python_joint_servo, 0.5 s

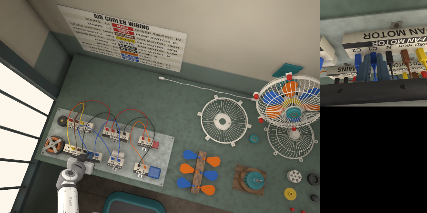R joints -41 3 130 -45 29 78, 448 231 55, 53 0 -85, 1 100 1, 11. Torso joints 353. Base. Camera 436 -116 1255, 26 6 -96, 24 -97 0
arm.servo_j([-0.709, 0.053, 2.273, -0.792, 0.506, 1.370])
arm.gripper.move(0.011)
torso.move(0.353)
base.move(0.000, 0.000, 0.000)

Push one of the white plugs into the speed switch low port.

arm.servo_j([-0.737, -0.014, 2.267, -0.721, 0.571, 1.313])
arm.gripper.move(0.030)
